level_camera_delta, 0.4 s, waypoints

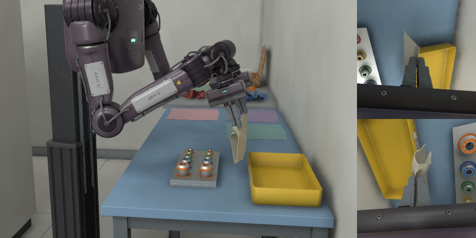R 173 316 1260, 32 94 -9, -91 34 23, 2. L 218 312 1437, 34 94 -8, 91 -34 -23, 2. Base. Camera 493, 0 23 97, 100 0 0

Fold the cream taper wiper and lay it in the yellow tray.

R499499501500500500502 L499500501500500500498 B509445488
